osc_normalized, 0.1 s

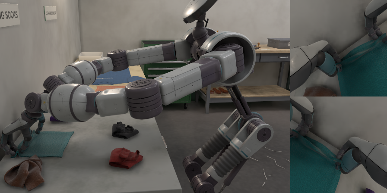R 973 43 821, 0 0 -100, 100 0 0, 16, tips 22 43 150, 30 78 153, 6 82 153. L 985 237 821, 0 0 -100, -100 10 0, 6, tips 23 -49 148, 29 -73 152, 6 -79 152. Base. Camera 585 1332 1394, -12 -95 -30, -99 12 1

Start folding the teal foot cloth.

[-0.008, -0.002, 0.000, 0.000, 0.000, 0.000, 0.84, 0.000, 0.009, 0.001, 0.000, -0.008, 0.001, 0.000, -0.008, -0.001, -0.008, 0.003, 0.001, 0.000, 0.000, 0.000, 1.00, -0.002, -0.008, -0.001, -0.002, 0.009, -0.001, 0.000, 0.010, -0.002, 0.000, 0.000, 0.000]
